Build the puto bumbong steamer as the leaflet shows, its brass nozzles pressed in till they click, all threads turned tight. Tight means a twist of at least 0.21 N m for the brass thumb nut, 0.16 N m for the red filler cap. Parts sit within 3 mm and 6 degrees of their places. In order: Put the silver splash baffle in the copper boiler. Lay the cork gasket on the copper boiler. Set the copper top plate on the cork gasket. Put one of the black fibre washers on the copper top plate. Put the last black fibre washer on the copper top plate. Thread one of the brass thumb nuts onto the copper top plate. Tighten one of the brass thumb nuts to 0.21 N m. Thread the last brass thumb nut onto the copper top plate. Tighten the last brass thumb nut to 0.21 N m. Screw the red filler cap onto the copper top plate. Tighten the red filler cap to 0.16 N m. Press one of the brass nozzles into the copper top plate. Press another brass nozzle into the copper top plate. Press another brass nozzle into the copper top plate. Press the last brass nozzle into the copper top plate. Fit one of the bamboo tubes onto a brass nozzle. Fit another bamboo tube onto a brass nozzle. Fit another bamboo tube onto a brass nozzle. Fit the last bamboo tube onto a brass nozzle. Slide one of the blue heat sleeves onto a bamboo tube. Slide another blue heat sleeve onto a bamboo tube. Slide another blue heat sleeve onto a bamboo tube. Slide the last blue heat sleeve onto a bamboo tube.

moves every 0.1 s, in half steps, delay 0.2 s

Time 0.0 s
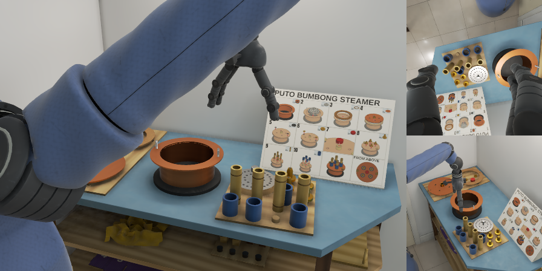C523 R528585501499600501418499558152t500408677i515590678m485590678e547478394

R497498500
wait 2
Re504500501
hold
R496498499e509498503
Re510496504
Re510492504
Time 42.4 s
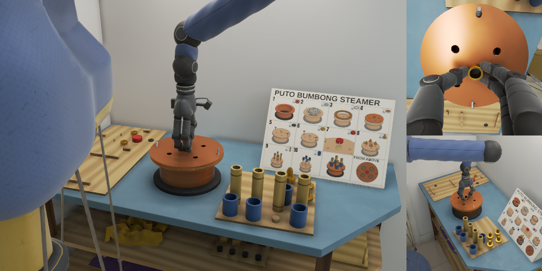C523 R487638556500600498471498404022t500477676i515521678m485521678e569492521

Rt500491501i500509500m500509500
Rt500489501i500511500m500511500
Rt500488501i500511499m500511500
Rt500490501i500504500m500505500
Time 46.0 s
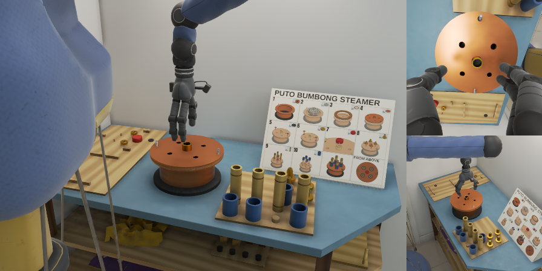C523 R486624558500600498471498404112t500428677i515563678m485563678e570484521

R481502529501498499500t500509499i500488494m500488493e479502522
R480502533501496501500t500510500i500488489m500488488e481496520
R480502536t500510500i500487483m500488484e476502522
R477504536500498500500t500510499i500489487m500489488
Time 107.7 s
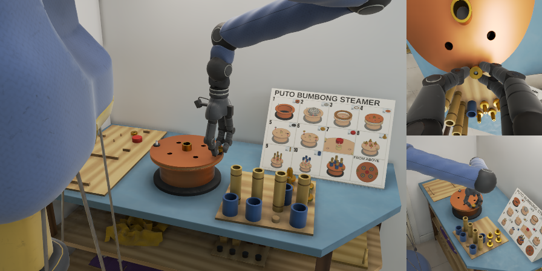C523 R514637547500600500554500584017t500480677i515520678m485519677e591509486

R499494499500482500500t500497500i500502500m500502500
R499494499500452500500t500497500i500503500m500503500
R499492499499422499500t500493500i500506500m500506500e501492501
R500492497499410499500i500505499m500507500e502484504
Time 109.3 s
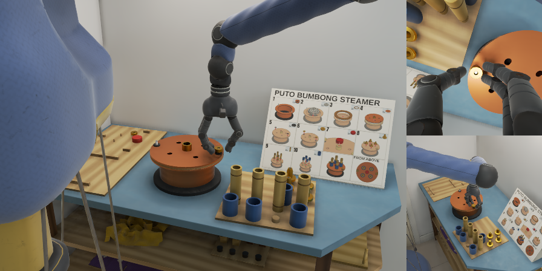C523 R515636548501600500400501500033t500471677i515527678m485527678e590503489

R496496502499406501500
R496496502500406500500
R497496500500404500500e500490503
R497496500500404500500
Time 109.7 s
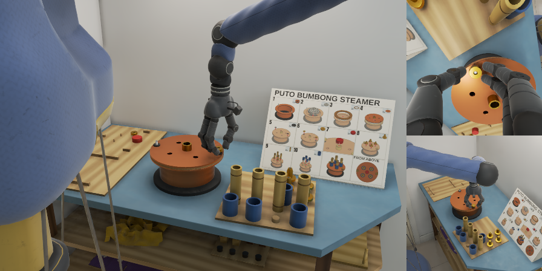C523 R515636548500600500424500435033t500471677i515527678m485527678e590501490

R494496500500404500500
R493498499500404500500e497492506
R496498499500404500500
R496496499500404500500
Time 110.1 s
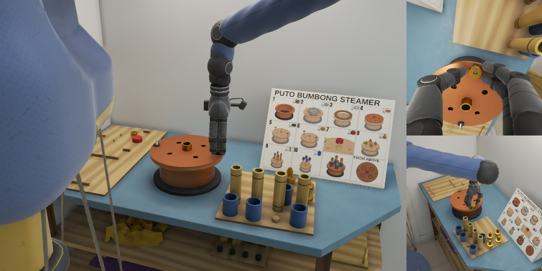C523 R514636549500600500497500400033t500471677i515527678m485527678e589499492

R496496496500404500500e496492504
R496496496500404500500
R497498497499406501500
R497498497499404501500e497492503
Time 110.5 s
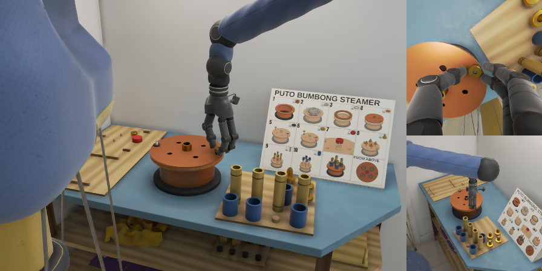C523 R514636548501600500558500419033t500471677i515527678m485527678e589497493

R497496497500404500500
R497496494500406500500
R497500494500404500500e497494503
R498502496500406500500
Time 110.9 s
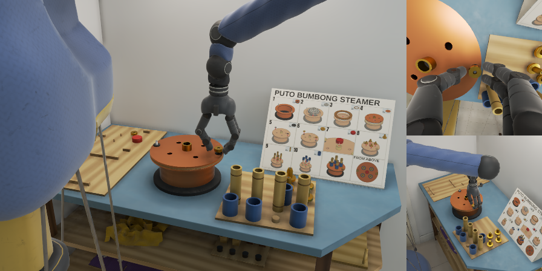C523 R513636548500600500599500487033t500471677i515527678m485527678e588494494

R498504496499416501500e494492506
R497500497500452500500
R497498497500484500500
hold
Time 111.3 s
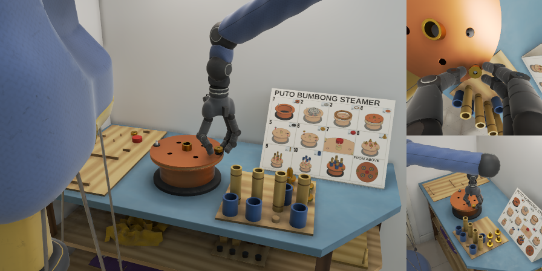C523 R513637547500600500589500546033t500471677i515527678m485527678e587492496

R499498499
Rt500506499i500495500m500496500
hold
R497498497500502500500t500506500i500495500m500496500
R497498497500504500500t500504500i500495500m500496500
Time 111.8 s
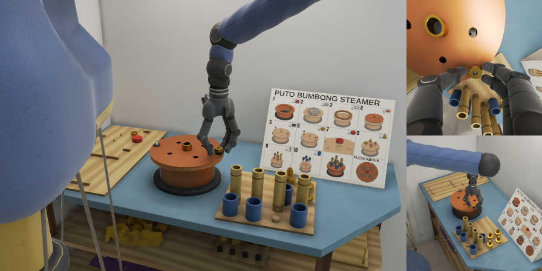C523 R513637548500600500585500552031t500472677i515526678m485526678e587492496

R499498499500504500500t500499500i500500501m500496500
R499498499501504499500m500496501
R497498497501506499500i500501500m500496501
R497498497500508500500t500505498i500496498m500499499
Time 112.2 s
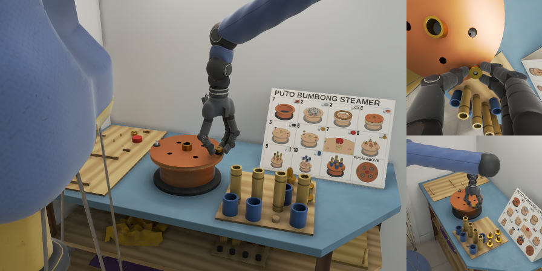C523 R513637547500600500586500550022t500477677i515522678m485522678e587492496

R497498500500520500500t500509497i500492497m500496497
R497496500500552500500t500507498i500494498m500497498
R496496502500580500500t500508498i500494498m500495498
R499496501501590499500t500509498i500493498m500494498e503510494
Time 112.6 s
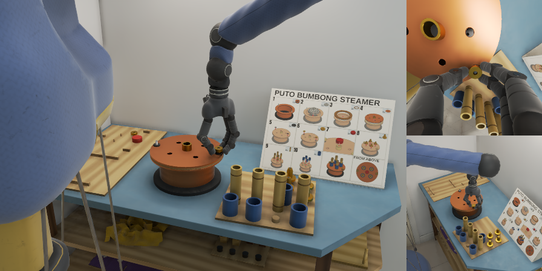C523 R513637547500600500591500542021t500477676i515521678m485520678e587493496

R499496501501592499500t500510497i500492498m500493498
R499496501501594499500t500512496i500491497m500492498
R500496503501594499500t500513495i500490496m500492497e505510491
R501496501501594499500
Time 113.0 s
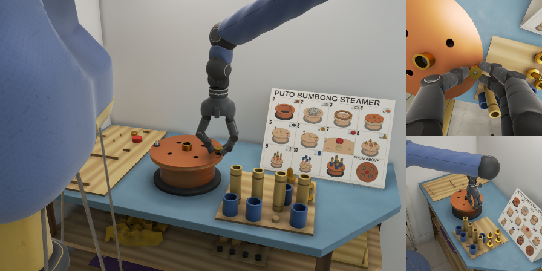C523 R513637548500600500598500478019t500478676i515520678m485520677e588495495

R501496501501592499500i500490497
R503496500501594499500e503510491
R503496500501594499500
R503496500501594499500
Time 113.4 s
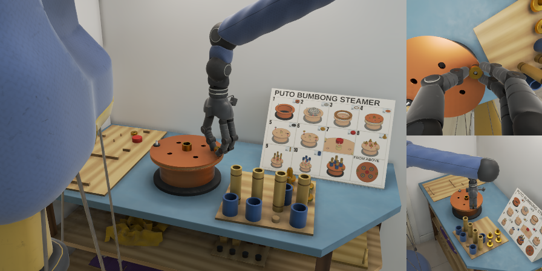C523 R513637548500600500560500420018t500479676i515520678m485520677e588498493

R503496497501594499500e504510490
R501496496501592499500
R501496496500592500500e504508490
R501496496500594500500
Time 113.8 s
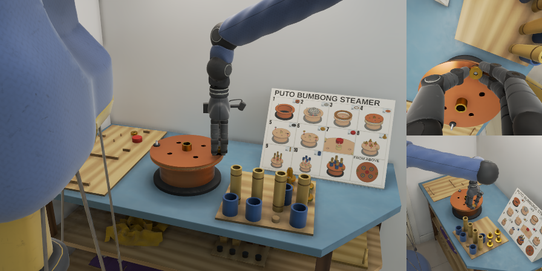C523 R514637549501600500492500400018t500480676i515519678m485520677e589500492

R501496496501594499500e505504491
R500496494501594499500
R500496494501592499500
R500496494500592500500
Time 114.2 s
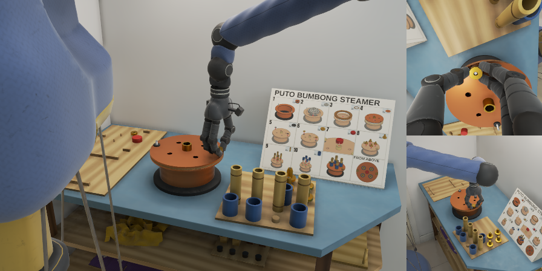C523 R515637548500600500429500430017t500480676i515519678m485520677e590502491

R498496493500594500500e504508490
R498496493501594499500
R497496494501592499500
R497496494500592500500e503504494
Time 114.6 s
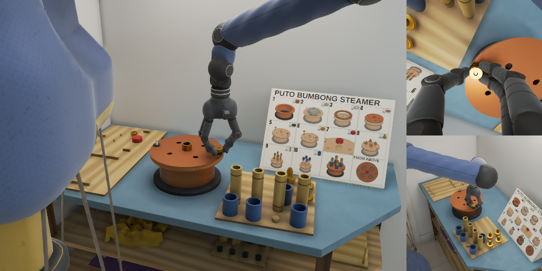C523 R515637548500600500400500494017t500480676i515519678m485520677e590504489

R497496494500594500500
R496496496501594499500
R496496496501592499500
R496496496500592500500e500504497
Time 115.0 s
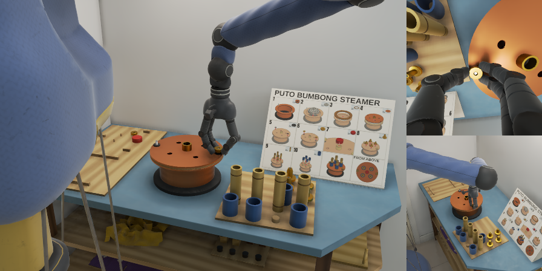C523 R515637547500600500421500561017t500480676i515519678m485520677e591505488

R496496496500594500500
R494496497500594500500
R494494497500592500500
R496496499501588499500e500506497
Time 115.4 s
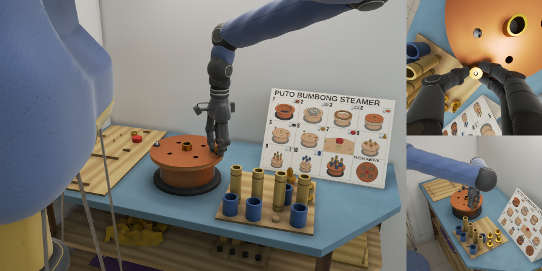C523 R514637547500600500480500598017t500480676i515519678m485520677e591507487

R496496499501558499500
R497494497500520500500
Rt500509496m500493498
Rt500508497i500493497m500494499
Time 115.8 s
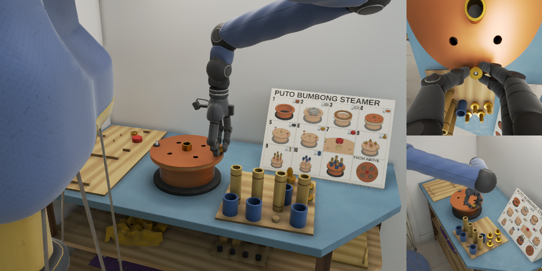C523 R514637547500600500539500592017t500480676i515519678m485520677e591509487

Rt500507498i500494498m500495499
R497496497500498500500t500503499i500497499m500498499
R497496497500496500500t500499500i500501500m500500499
R499494499500492500500t500498500i500502500m500502500
R499494499500484500500t500497500i500503500m500503500
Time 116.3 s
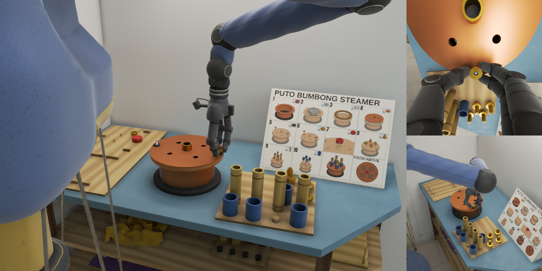C523 R514637547500600500540500592018t500480676i515520678m485521678e591509486

R499492499499456499500t500496500i500503500m500504500
R500492497499426499500t500495500i500505500m500505500e499492504
R500494497500412500500e501490499
R501494499500408500500t500497500m500501500
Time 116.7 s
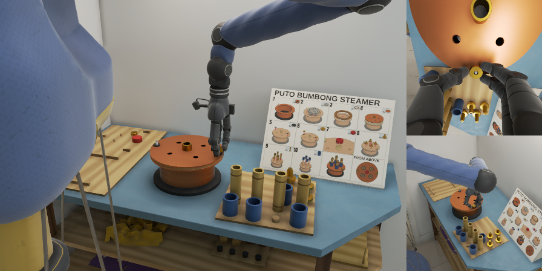C523 R514637547500600500522500597025t500476676i515524678m485524678e591508487

R501496499500406500500e503492497
R500496500499406501500
R499494501499408501500
R500496500500408500500e499488504
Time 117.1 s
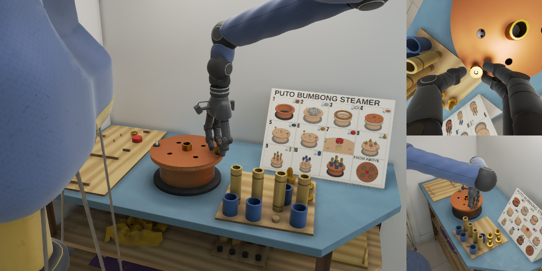C523 R515636547501600500455500589033t500472676i515527678m485527678e591506487

R499498499500408500500
R499496501500408500500
R500496500499406499500
R500498500499408499500e499494504
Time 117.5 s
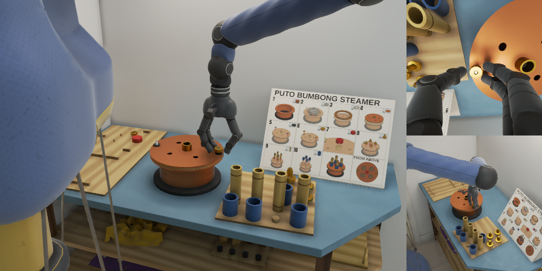C523 R515636547500600500408500539033t500472676i515527678m485527678e591504488

R497498500500408500500
R496496502500408500500e500490503
R497496500500408500500
R496496502499408501500
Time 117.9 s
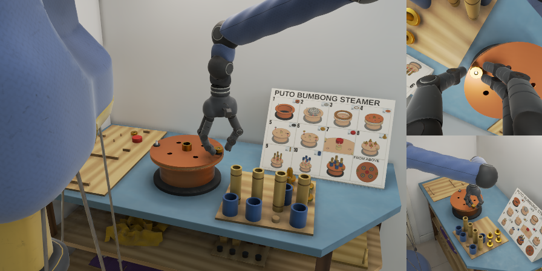C523 R515636548501600500403501477033t500472676i515527678m485527678e590503489

R496498499499406501500e497490506
R496496499500406500500
R494496500500406500500
R496498499500404500500
